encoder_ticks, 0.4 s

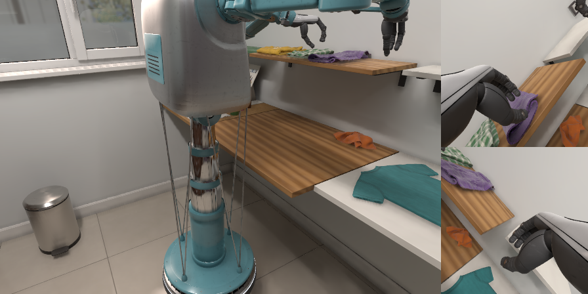R joints 74 92 -69 114 83 -41 12, 459 -414 1241, 25 7 -96, 93 25 26, 32, tips 15 23 124, 21 70 125, 4 70 125. L joints 69 7 -72 110 10 -85 65, 478 -104 1247, 46 -18 -87, -80 33 -50, 29, tips 15 -25 124, 21 -69 125, 4 -69 125. Torso joints 482. Base. Camera -445 -943 1328, 44 80 -41, 87 -50 -2
2890,3096,1266,3350,2991,1577,2179,32,15,23,124,21,70,125,4,70,125,2831,2128,1226,3304,2159,1084,2783,29,15,-25,124,21,-69,125,4,-69,125,482,0,0,2048

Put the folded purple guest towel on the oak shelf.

2889,3098,1265,3346,2997,1581,2173,32,15,23,124,21,71,125,4,69,125,2832,2124,1225,3300,2158,1083,2783,29,15,-24,124,21,-69,125,4,-69,125,482,0,-13,2048
